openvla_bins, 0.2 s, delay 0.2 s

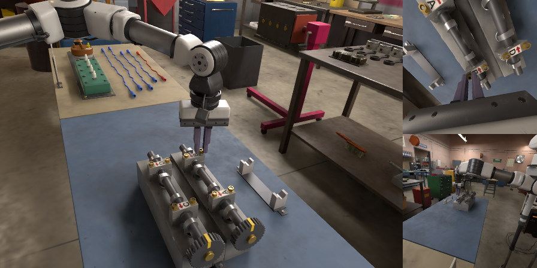R -1 33 710, -7 85 53, -99 2 -16, 9. Base. Camera 530, 6 -85 -52

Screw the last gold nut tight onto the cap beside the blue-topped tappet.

128 128 128 122 200 174 1 128 128 128
